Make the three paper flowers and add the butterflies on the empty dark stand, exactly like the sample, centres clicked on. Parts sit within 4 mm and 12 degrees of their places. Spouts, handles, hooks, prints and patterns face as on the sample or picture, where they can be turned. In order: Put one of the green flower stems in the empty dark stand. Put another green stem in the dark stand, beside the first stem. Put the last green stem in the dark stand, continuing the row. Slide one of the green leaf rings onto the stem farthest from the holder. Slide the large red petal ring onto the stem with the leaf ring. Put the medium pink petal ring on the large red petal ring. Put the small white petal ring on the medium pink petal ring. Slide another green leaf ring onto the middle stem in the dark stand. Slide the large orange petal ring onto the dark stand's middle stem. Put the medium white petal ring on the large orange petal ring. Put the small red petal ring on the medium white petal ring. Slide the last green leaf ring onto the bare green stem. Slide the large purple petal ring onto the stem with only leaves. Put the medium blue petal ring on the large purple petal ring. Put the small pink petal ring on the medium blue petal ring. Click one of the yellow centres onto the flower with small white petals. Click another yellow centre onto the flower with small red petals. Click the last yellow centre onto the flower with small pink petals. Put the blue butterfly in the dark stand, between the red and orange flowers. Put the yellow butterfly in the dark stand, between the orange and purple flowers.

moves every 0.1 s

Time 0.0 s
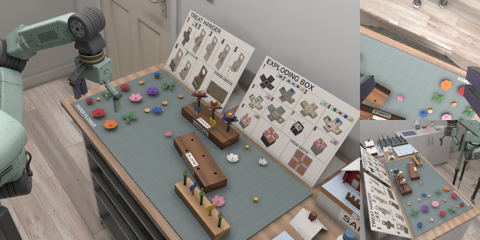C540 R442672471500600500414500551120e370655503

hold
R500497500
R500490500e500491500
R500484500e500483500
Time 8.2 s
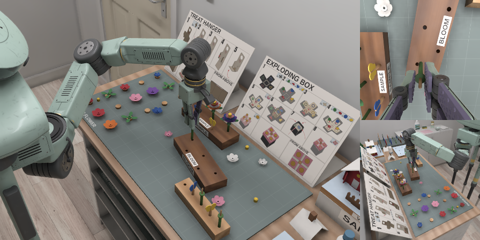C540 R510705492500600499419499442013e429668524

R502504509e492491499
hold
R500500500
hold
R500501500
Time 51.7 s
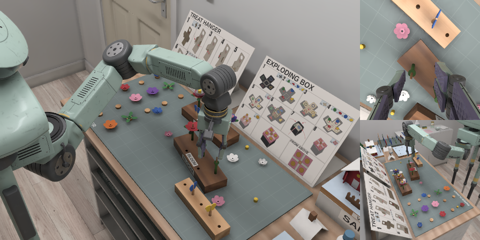C540 R523703451500600501405499533043e455660510

R511520463499519499500
R510525467499519500500
R509530471500519500500
R507535478500519500500
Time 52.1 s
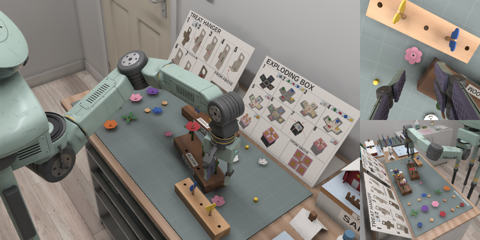C540 R527714438500600501418499558044e466666504

R504536484500519500500
R502530492499515500500
R501521496499510499500
R500512499
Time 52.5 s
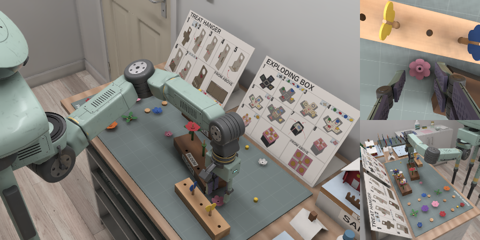C540 R528725434500600500431500572044e470673503

hold
R500500501500500500500
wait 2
R501506499500500500503
R501512499
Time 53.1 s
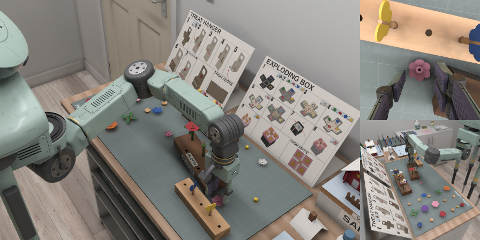C540 R528726435500600500431500572044e470674503

R501513499
R500509500500500500486
R500505500
hold
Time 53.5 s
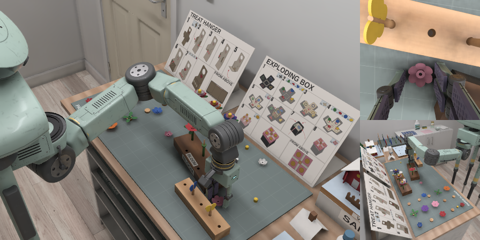C540 R529730434500600500431500573039e471676504

R500501500
hold
hold
R500500500
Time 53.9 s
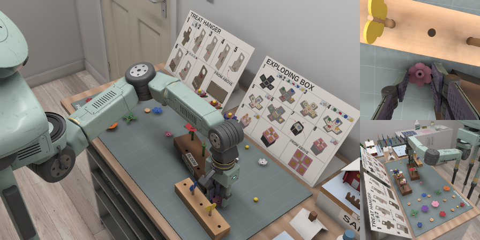C540 R529730434500600500431500573034e471676504

R499491501500499500500
R498479502
R492465508500498500500
R485458515500497500500
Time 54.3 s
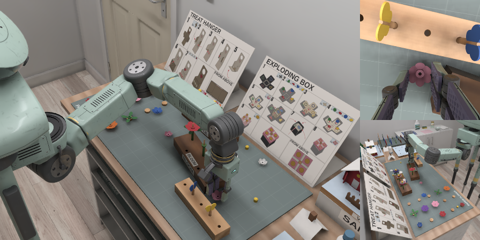C540 R527722436500600500430500571033e469672504

R475464527500496500500
R468476536500496501500
R468484543500496501500
R472486548500496501500
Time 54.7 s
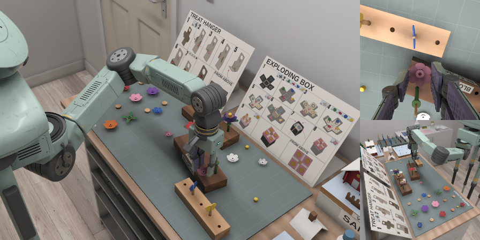C540 R516710449500600500426500567033e454668513

R478486552500496501500
R483486554500495501500e458500519
R490486555500495500500e458486511
R497487555501496500500e465485506
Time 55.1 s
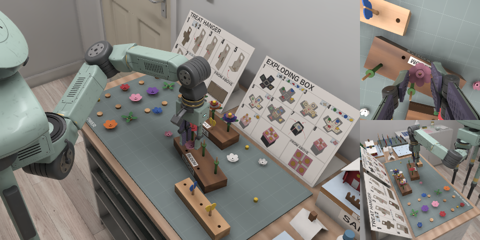C540 R508705471501600499422501562033e436667521

R503488554501497501500
R507491548500497501500
R507497534500497500500
R505501522501498500500
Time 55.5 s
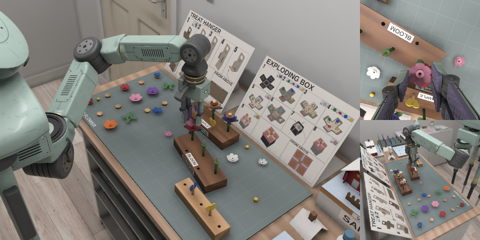C540 R510701490500600499419500559033e429666523

R503502511
hold
R500501500
hold
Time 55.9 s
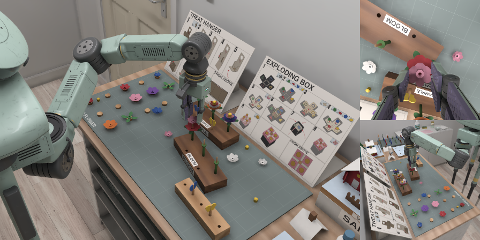C540 R511701493500600500419500558033e429666523

hold
hold
R500503500
R500505500
R500508500
